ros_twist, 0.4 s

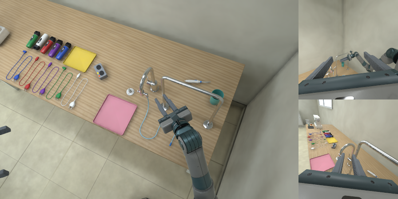R 667 -385 346, 89 20 -41, 23 -97 2, 30. L 512 111 657, 11 -99 -7, -98 -12 19, 128. Camera 302 -325 1226, 40 -1 -92, -24 -97 -9

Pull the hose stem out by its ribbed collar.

right_twist: {linear: {x: 0.057, y: 0.061, z: -0.210}, angular: {x: -0.03, y: 0.25, z: -0.08}}
right_gripper: {position: 0.030}
left_twist: {linear: {x: 0.000, y: 0.000, z: 0.000}, angular: {x: 0.00, y: 0.00, z: 0.00}}
left_gripper: {position: 0.128}
